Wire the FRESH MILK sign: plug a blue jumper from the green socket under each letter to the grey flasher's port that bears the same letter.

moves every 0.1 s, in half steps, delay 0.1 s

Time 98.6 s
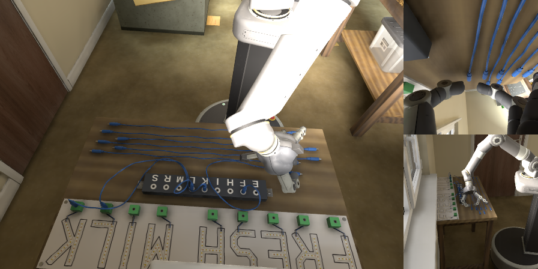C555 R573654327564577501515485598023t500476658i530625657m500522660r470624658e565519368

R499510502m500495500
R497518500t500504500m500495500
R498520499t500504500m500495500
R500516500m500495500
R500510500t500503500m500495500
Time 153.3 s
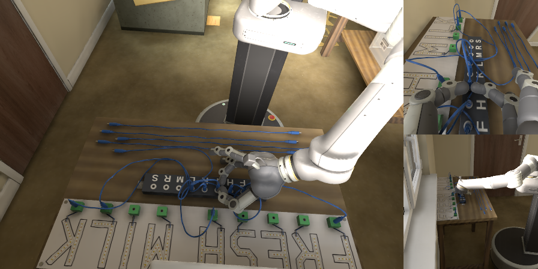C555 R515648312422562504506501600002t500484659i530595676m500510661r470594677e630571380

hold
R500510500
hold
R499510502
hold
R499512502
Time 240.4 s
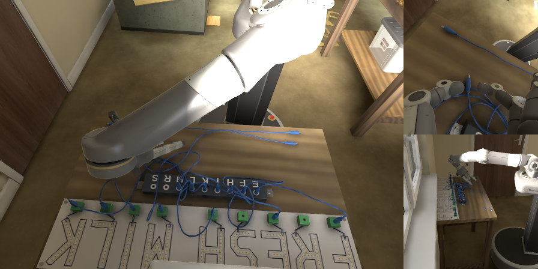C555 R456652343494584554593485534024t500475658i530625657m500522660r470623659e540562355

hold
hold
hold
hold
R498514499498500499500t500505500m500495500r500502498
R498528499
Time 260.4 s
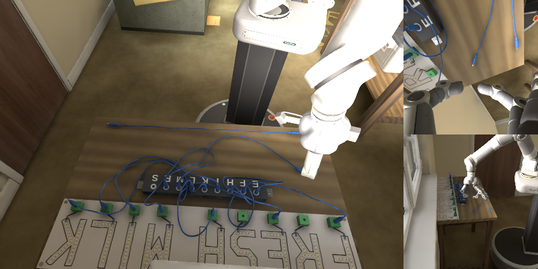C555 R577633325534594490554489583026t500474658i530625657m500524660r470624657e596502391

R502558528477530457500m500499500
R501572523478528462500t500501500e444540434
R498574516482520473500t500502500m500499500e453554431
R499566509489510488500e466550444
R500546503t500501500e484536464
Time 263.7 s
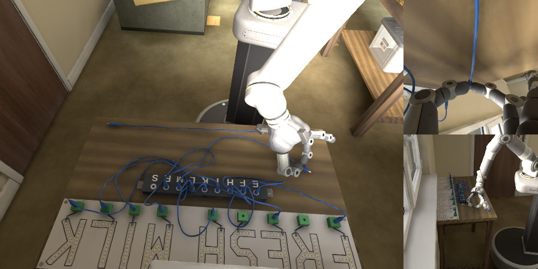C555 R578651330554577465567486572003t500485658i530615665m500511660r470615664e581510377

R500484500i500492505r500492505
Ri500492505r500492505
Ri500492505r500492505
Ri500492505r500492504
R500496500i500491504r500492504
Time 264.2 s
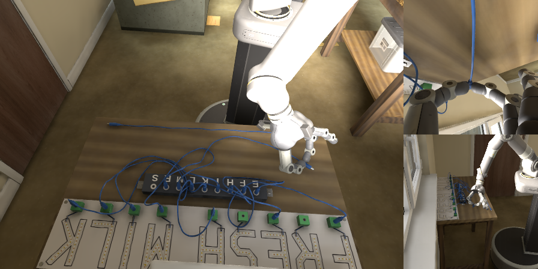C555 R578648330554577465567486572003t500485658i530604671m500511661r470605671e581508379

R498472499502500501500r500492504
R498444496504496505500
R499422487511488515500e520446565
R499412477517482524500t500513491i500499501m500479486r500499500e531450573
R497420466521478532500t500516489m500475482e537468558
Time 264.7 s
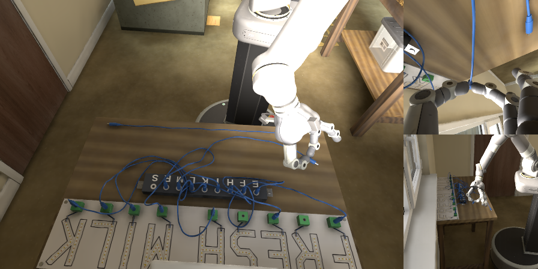C555 R578635328549583473564486576003t500485658i530595676m500511661r470594676e584497392

R493434461522476538500t500518488m500471479e547494531
R492450455523476541500t500521485m500468475
R495464455522476542500t500523483m500465471
R496476453519476545500m500465470
R497484456518476547500
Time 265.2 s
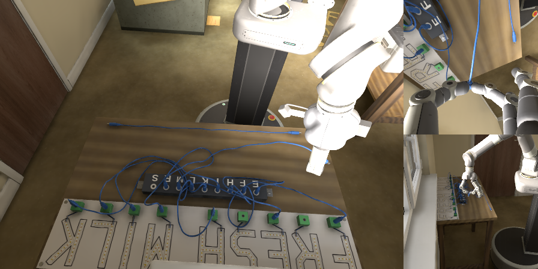C555 R575620318519598500550491586003t500485659i530595676m500511661r470594676e599502394

R497494456518476547500e577576471
R497504456515476548500e582590470
R498512457513476548500e582600474
R500516458511476547500e577606481
R500524461510478549500
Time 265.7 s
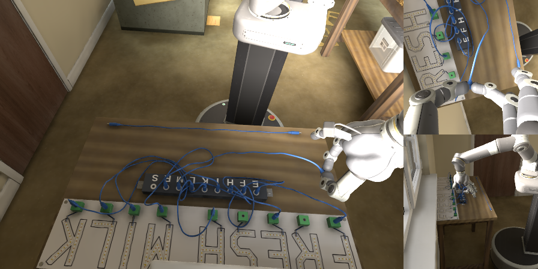C555 R573619307478597513534495594003t500485659i530594676m500511661r470594676e615520387

R499530463507478549500
R498540464504478549500
R500548466502478550500
R499560467499480546500
R500570473500484539500
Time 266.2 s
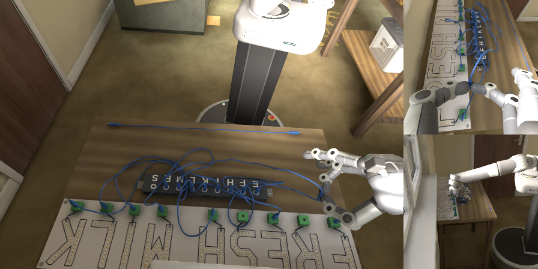C555 R572630295431572509513501599003t500485659i530594676m500511661r470594676e631556384

R498568482500490524500
R498558489499494509500t500522484i500499500m500467473r500499501e506568499
R498536496499498502500e503542502
Rt500521485m500468475e503520502
R500502500t500519487m500471479
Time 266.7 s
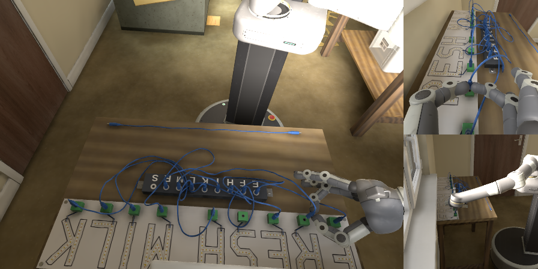C555 R571644292420560504506502600003t500485659i530593677m500511661r470594676e633572383

Rt500516490i500497501m500475483r500497501
Rt500513492m500480487
R500504500i500499501r500499500
R500510500i500502500r500501500
R500514500e500518500
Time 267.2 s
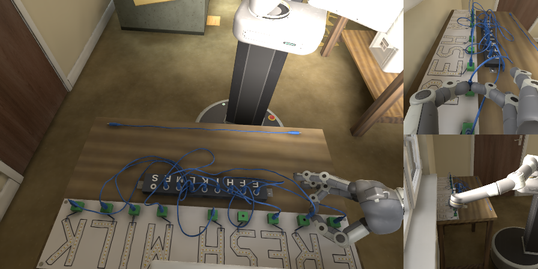C555 R571644292420560504506502600003t500485659i530591677m500511661r470591677e633573383

R500512500i500502499r500502499e502520504
R500510500e502520504
R500506500e502518504
R500506500e503516507
R500506500e500512503
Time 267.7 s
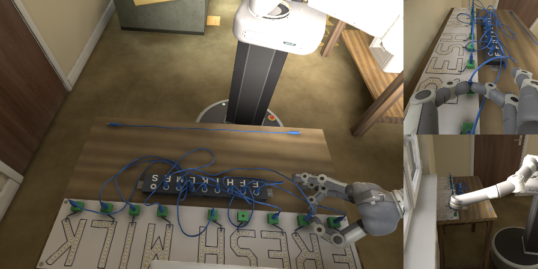C555 R571647292420560504506502600003t500485659i530594677m500511661r470594676e633579384

R500504500m500479487r500501500e500510503
R499506502501500498500t500515490m500476484e500506500
Rt500518488m500472480
R500506500t500520486m500469477
R499508502t500522484m500466473
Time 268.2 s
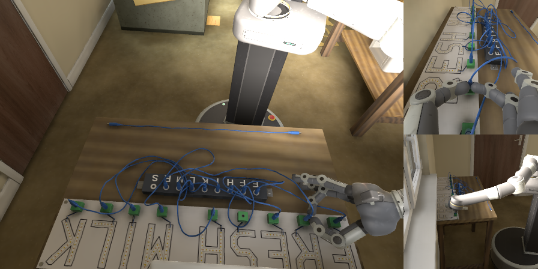C555 R572648292421561504506502600003t500485659i530594676m500511661r470595676e633580384

R499508502t500524482m500464470
Rm500463469
R499508502
hold
hold
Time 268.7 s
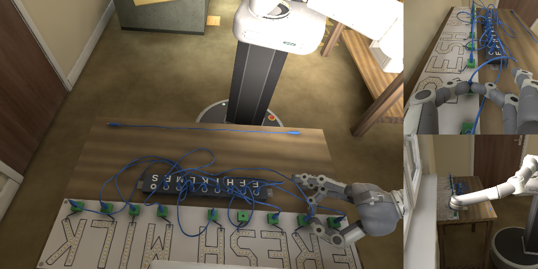C555 R572648292420560504506502600003t500485659i530594676m500511661r470595676e633580384

R499504502i500501499m500464471r500501500
R499502502t500516488i500511495m500475481r500510495
R499500502t500503496i500520489m500494494r500517491
R499498502t500496499i500519489m500506498r500521487
R497494500t500495499i500518488m500507499r500518487
R493490500t500495500i500514489m500508500r500514489
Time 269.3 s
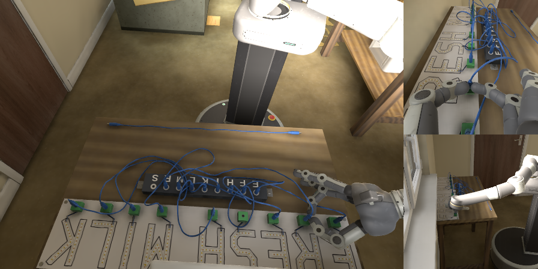C555 R572648292421561504506502600004t500484658i530610668m500511660r470610669e633580384

R488492499t500497500m500504501r500510492
R486498500t500499500
R490500500i500505496r500502498
Rm500499500
Ri500504496
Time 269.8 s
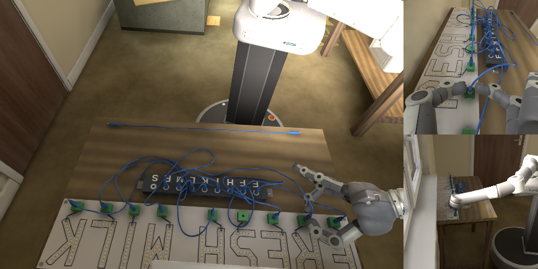C555 R569647292421561504506502600015t500480658i530623659m500518660r470624657e633579384

Ri500501499
Rt500504500m500496500
R500498500t500505500m500495500
R503496500m500495500
R503498500t500504500m500495500
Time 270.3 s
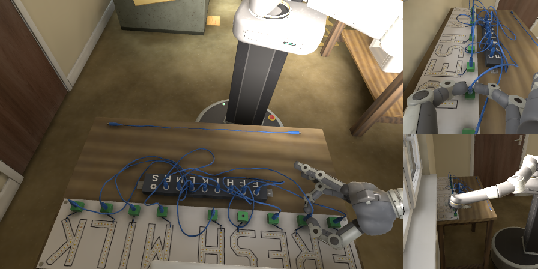C555 R569647292421561504506502600009t500482658i530625657m500515660r470624657e633579384

R500502500t500504500m500495500
Rt500503498i500499501m500493496r500499501
R499504502t500512492i500495505m500479486r500496504
R499508502t500520486i500493506m500468475r500493506
R497508500t500522484i500492507m500466472r500492506
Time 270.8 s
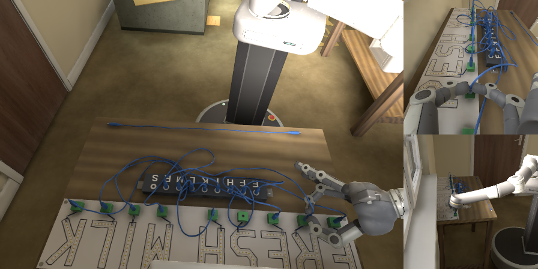C555 R569647292421561504506502600002t500486657i530623659m500511659r470623658e633579384

R498512499t500521485i500490507m500466473r500492506
R500514500i500493505m500466474r500492506
R502516501i500494504r500492505
R500518500i500492505r500492505
R500520500r500492505
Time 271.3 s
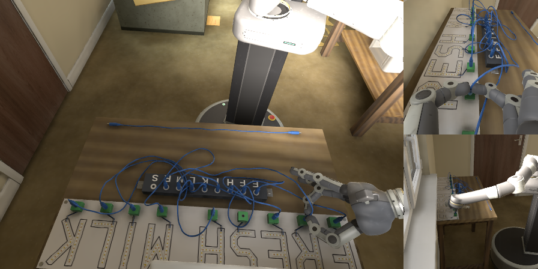C555 R569648292421561504506502600000t500487656i530610669m500511659r470610668e633580383

R502516501i500494504r500492505
Ri500495503r500492505
Rr500491504
Ri500499501r500493504
Ri500499500r500495502
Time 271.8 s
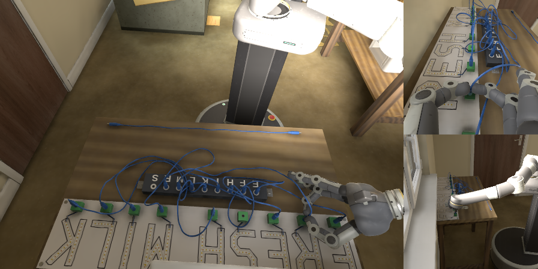C555 R568648292421561504506502600000t500487656i530602674m500511659r470600674e633580383

R503514500500500500500m500467475
R503510500t500514491i500505497m500476483r500506497
R502504501t500500498i500517489m500495495r500517491
R502502501t500490502i500520486m500509501r500526484
R503500500t500489502m500512501r500522485
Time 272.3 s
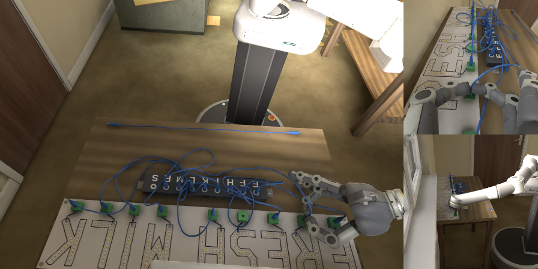C555 R569648292421561504506502600001t500486656i530607671m500511658r470601673e633579384

R503496500t500489502i500509492m500513502r500514489
R506492499t500494501i500506495m500507501r500507494
R516486499t500498500m500502501
R524476500m500499500
R532462500t500501500
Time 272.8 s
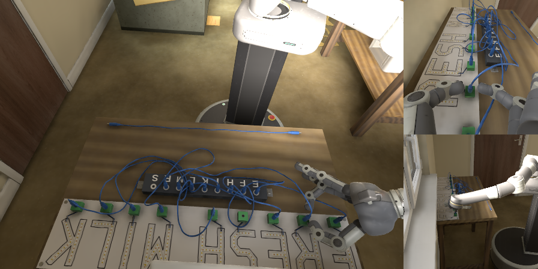C555 R571646292421561504506502600024t500475658i530625657m500523660r470625657e634578384

R533450499m500499500
R527450497
R514456500
R484460516501500498500
R450466529
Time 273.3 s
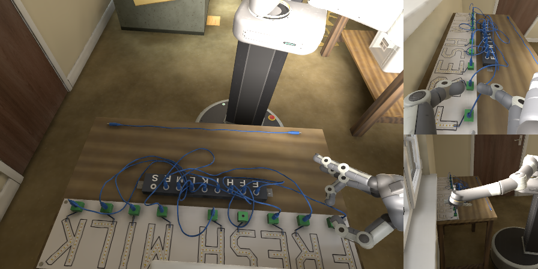C555 R578634291421561504506502600023t500476658i530625657m500522660r470625657e635572386

R418474543502500497500
R399480553502500497500
R391486561502500497500
R391488561502500497500
R387492560502502497500
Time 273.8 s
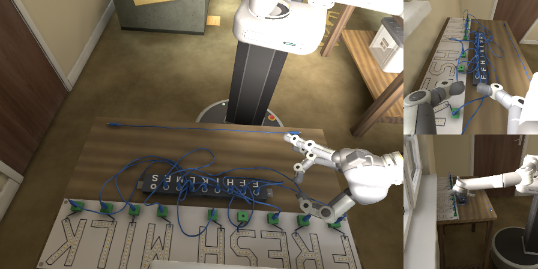C555 R553627306423564504505500600022t500476658i530625657m500522660r470625657e640560393

R387494560502502497500
R387496560502500497500
R389498561502500497500
R389500561504500498500
R387500560504500498500
